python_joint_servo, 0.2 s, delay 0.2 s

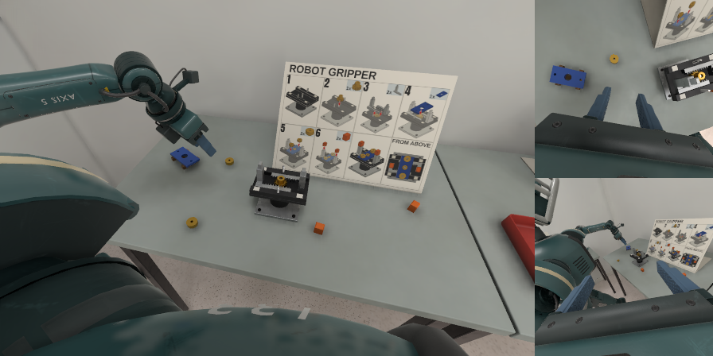R joints 1 54 48 119 -37 92 -32, 280 -302 363, 17 97 -19, 98 -18 -5, 110. L joints 71 98 -72 123 -96 65 18, 395 419 145, 41 -5 -91, -16 -99 -1, 45. Torso joints 355. Base. Head 33 45. Camera 98 44 485, 60 38 -70, 54 -84 0
right.servo_j([0.011, 0.949, 0.836, 2.076, -0.650, 1.612, -0.553])
right.gripper.move(0.110)
left.servo_j([1.245, 1.709, -1.259, 2.139, -1.678, 1.130, 0.306])
left.gripper.move(0.045)
torso.move(0.355)
base.move(0.000, 0.000, 0.000)
head.move(0.571, 0.781)

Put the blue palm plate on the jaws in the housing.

left.servo_j([1.266, 1.760, -1.359, 2.139, -1.819, 1.109, 0.600])
left.gripper.move(0.049)
